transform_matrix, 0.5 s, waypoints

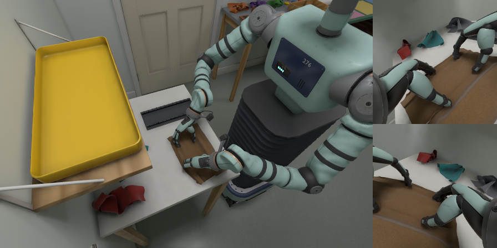R 488 -36 17, 1 44 -90, 99 -11 -4, 52, tips 13 8 105, 17 71 106, 4 74 105. L 486 59 17, -11 -43 -90, -98 19 3, 75, tips 13 4 105, 17 -83 105, 4 -84 105. Base. Camera 673 336 709, -26 -53 -80, -91 40 3
right matrix: 0.120 0.993 0.012 0.488 0.889 -0.113 0.443 -0.036 0.441 -0.042 -0.897 0.017; gripper: 0.052; thumb: 0.013 0.008 0.105; index: 0.017 0.071 0.106; middle: 0.004 0.074 0.105
left matrix: -0.154 -0.982 -0.108 0.486 -0.885 0.186 -0.428 0.059 0.440 0.030 -0.897 0.017; gripper: 0.075; thumb: 0.013 0.004 0.105; index: 0.017 -0.083 0.105; middle: 0.004 -0.084 0.105
base: 0.000 0.000 0.000

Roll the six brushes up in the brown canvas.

right matrix: 0.156 0.987 -0.042 0.490 0.888 -0.121 0.444 -0.036 0.433 -0.106 -0.895 0.023; gripper: 0.037; thumb: 0.013 0.014 0.104; index: 0.018 0.067 0.106; middle: 0.003 0.070 0.105
left matrix: -0.131 -0.979 -0.156 0.489 -0.891 0.185 -0.415 0.060 0.435 0.085 -0.896 0.023; gripper: 0.050; thumb: 0.013 -0.006 0.106; index: 0.017 -0.075 0.106; middle: 0.003 -0.079 0.106
